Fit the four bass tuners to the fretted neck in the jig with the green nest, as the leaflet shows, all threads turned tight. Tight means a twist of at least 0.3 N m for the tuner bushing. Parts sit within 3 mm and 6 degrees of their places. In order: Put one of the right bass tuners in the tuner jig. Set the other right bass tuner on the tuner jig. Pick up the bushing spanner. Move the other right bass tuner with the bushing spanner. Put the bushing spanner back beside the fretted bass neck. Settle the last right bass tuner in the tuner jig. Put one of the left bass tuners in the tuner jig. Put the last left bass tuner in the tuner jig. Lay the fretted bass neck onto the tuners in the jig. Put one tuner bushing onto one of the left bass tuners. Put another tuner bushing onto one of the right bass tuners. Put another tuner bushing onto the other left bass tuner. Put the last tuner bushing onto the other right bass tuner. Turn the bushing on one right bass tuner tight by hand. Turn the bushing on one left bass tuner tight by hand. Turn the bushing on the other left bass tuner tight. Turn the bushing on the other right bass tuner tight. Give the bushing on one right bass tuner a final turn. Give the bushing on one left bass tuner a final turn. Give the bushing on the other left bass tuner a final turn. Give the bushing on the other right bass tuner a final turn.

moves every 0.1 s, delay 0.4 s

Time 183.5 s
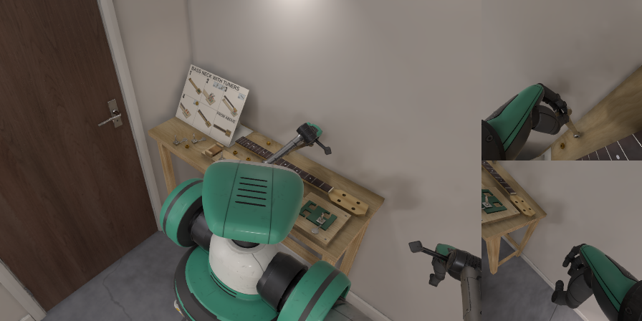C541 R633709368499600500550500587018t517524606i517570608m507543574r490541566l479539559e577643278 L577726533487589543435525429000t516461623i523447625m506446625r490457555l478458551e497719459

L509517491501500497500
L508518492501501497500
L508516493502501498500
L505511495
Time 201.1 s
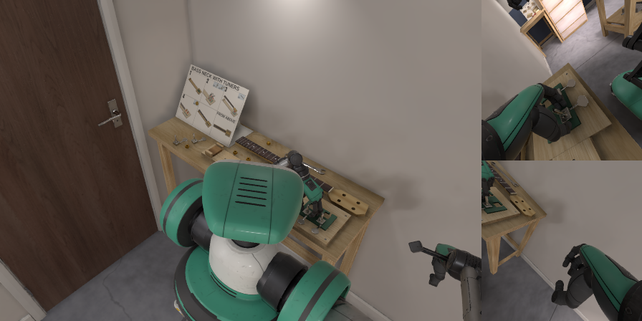C541 R633709368499600500549500587018t517524606i517570608m507543574r490541566l479539559e577643278 L566750461498600498429500570041t515482624i524424625m506427624r490458560l478460554e479733457

L500450500i500505500m500503500e512478514
L500460500t500498500i500505500l501500501e507477515
L499479500r500501501e502485510
Lm500502500
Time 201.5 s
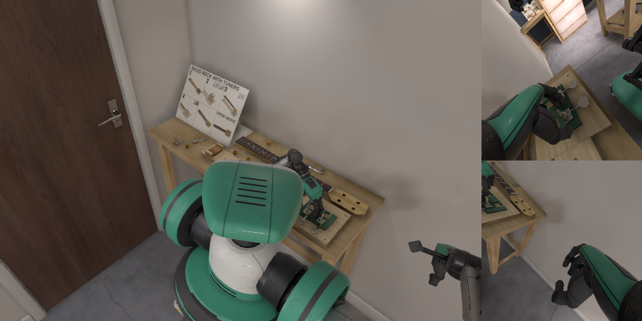C541 R633709368499600500550500587018t517524606i517570608m507543574r490541566l479539559e577643278 L566744460498600497429500570046t515483624i524421625m506422626r490459564l478460558e482730459

Lm500501500l500501501
hold
hold
L500500500
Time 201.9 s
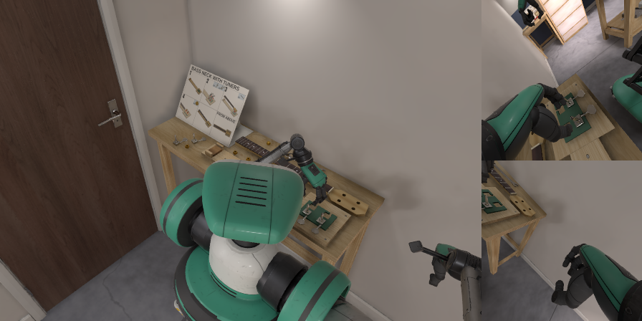C541 R633709368499600500550500587018t517524606i517570608m507543574r490541566l479539559e577643278 L566731460498600498429500570040t515481625i524426625m506425625r490460566l479460559e483724463

B503501500
B510506500
B520513499
B528518499
B530519499
B525517499
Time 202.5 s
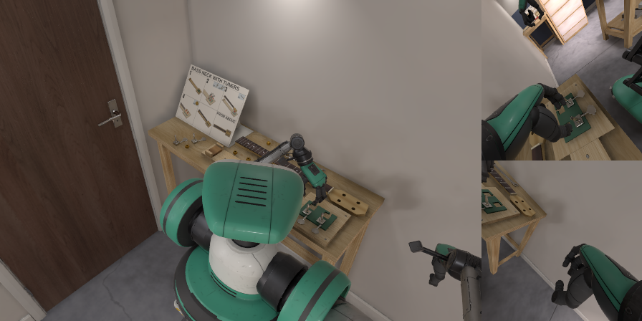C541 R633709369499600501549500587018t517524606i517570608m507543574r490541566l479539559e577643279 L567730461498600498429500570039t515480625i524426625m506426625r490460566l478461560e483724464

B516511499
hold
hold
hold
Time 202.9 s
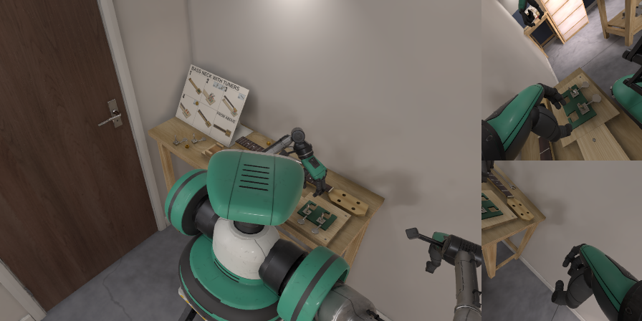C541 R635709382499600500550500587018t517524606i517570608m507543574r490541566l479539559e579643292 L569731474498600497429500570039t515480625i523426625m506426625r490460566l478461560e486724477

hold
hold
hold
hold
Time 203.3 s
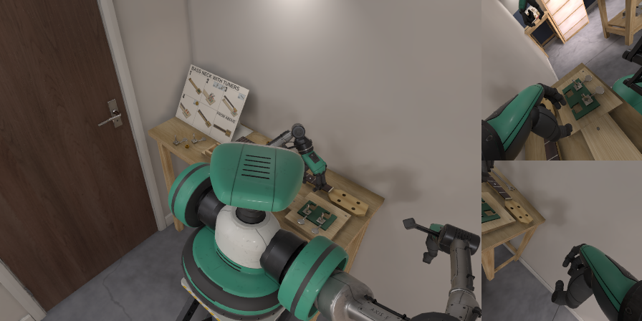C541 R635709384499600500550500587018t517524606i517570608m507543574r490541566l479539559e579643294 L569731476498600498429500570039t515480625i523426625m506426625r490460566l478461560e486724479

hold
hold
hold
L479501518501486499500
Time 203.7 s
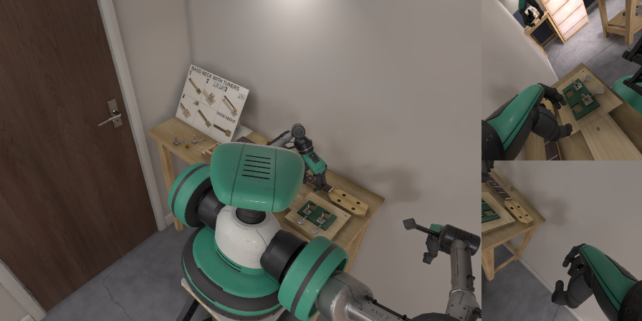C541 R636709385499600500550500587018t517524606i517570608m507543574r490541566l479539559e579643294 L569731477498600497429500570039t515480625i523426625m506426625r490460566l478461560e486724479

L458501535503471498500
L444500544503463499500
L444500544501463500500
L446501544500464500500
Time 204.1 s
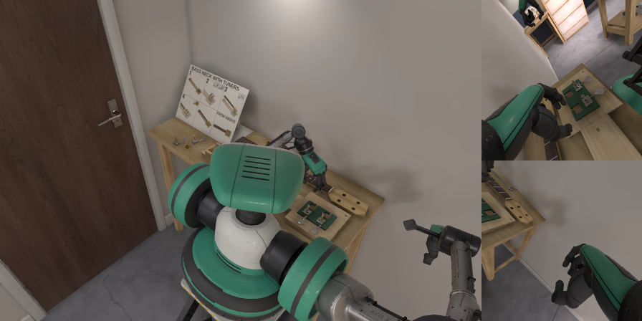C541 R636709384499600500550500587018t517524606i517570608m507543574r490541566l479539559e579643294 L569731477498600497428500570039t515480625i524426625m506426625r490460566l478461560e483725479

L448502544500464500500e445500490
L448501544500464501500e450498487
L447501544500463501500e456497485
L446501544500463501500e461496484
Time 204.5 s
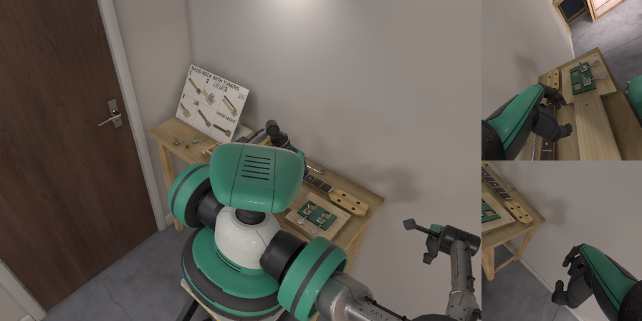C541 R635709384499600500550500587018t517524606i517570608m507543574r490541566l479539559e579643294 L545731496501600500402501521039t515480625i524426625m506426625r490460566l478461560e456728479

L446502544500464501500e468498484
L447501544500464501500e476499486
L447501545501463502500e482500488
L447502545500463502500
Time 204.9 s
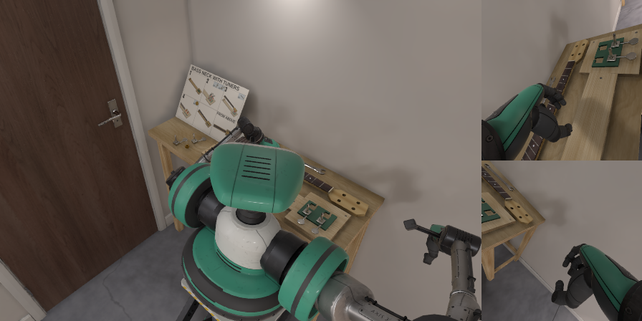C541 R636709384499600500550500587018t517524606i517570608m507543574r490541566l479539559e579643294 L526732512501600500403501476039t515480625i524426625m506426625r490460566l479461560e438727473

L446502545500463501500
L446502544500463501500
L446502544500463501500
L446502545500463501500
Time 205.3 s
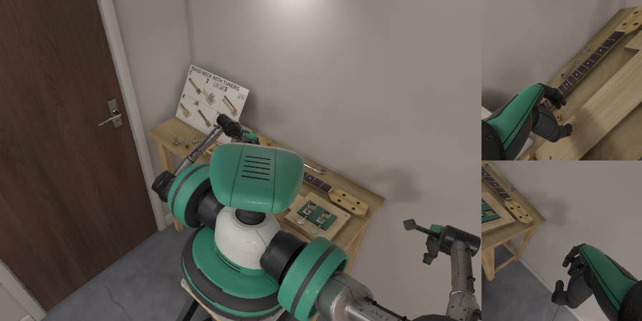C541 R636709384499600500550500587018t517524606i517570608m507543574r490541566l479539559e579643294 L505732529501600500427501432039t515480625i524426625m506426625r490460566l479461560e430727468

L447502545500463501500
L447502545500463502500
L447503545500463502500
L446503545501463501500
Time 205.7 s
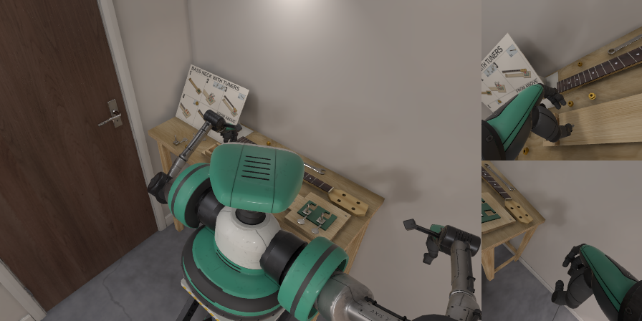C541 R635709384499600500550500587018t517524606i517570608m507543574r490541566l479539559e579643294 L483732547501600500470500405039t515480625i524426625m506426625r490460566l479461560e428725467

L447505543501463501500
L451514540500466501500
L459523534500471501500
L474521522500481501500
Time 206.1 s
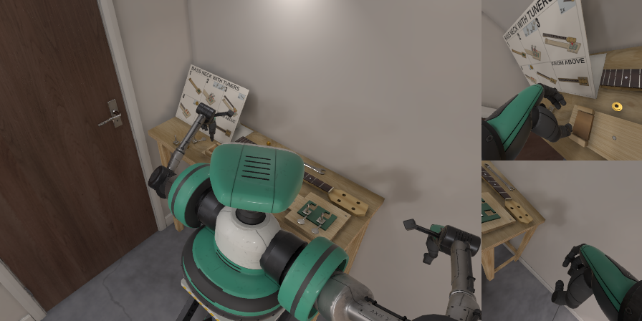C541 R636709384499600500550500587018t517524606i517570608m507543574r490541566l479539559e579643294 L461733565501600499520499402039t515480625i524426625m506426625r490460566l479461560e430719474

L488512511501491501500
L497505504501497501500
L500502501
hold
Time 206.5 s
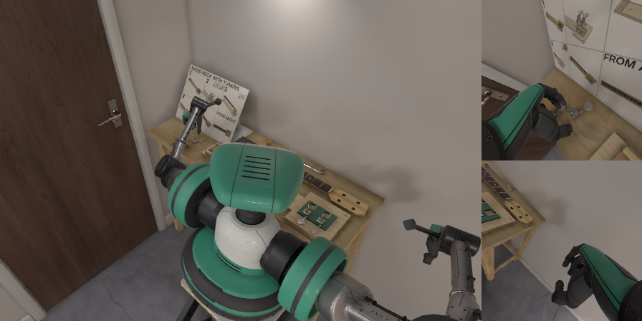C541 R636709384499600500550500587018t517524606i517570608m507543574r490541566l479539559e579643294 L442739580501600499562499421039t515480625i524426625m506426625r490460566l479461560e437714481

hold
hold
hold
L501513499
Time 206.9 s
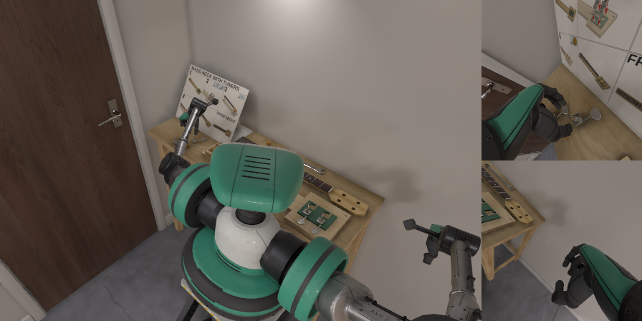C541 R636709384499600500550500587018t517524606i517570608m507543574r490541566l479539559e579643294 L441740582500600500564500423039t515480625i524426625m506426625r490460566l479461560e438714481

L503525499499501500500
L503530499
L501524500
L500521500
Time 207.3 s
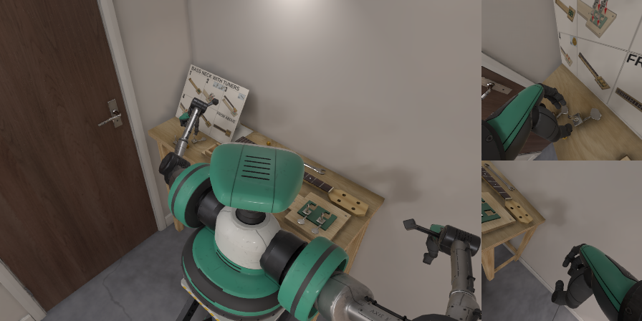C541 R636709384499600500550500587018t517524606i517570608m507543574r490541566l479539559e579643294 L441744581500600500564500423039t515480625i524426625m506426625r490460566l479461560e438714481

L500518500
L500515500
L500510500
L500505500
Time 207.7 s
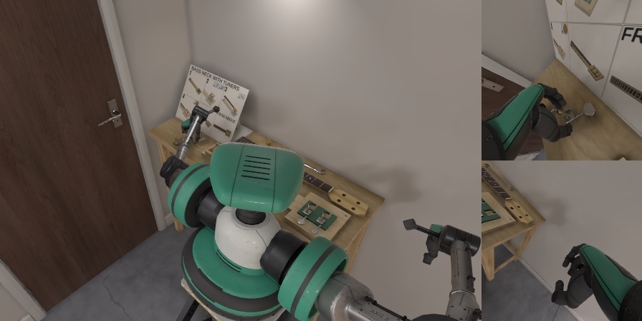C541 R636709384499600500550500587018t517524606i517570608m507543574r490541566l479539559e579643294 L442753582500600499563499422039t515480625i524426625m506426625r490460566l479461560e439718480

hold
hold
hold
L500500500
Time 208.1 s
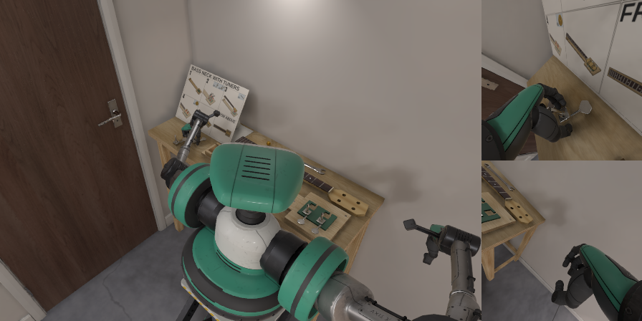C541 R636709384499600500550500587018t517524606i517570608m507543574r490541566l479539559e579643294 L442756582500600500563500422039t515480624i524426625m506426625r490460566l479461560e439719479

L500497500t500501500
L500496500
hold
hold
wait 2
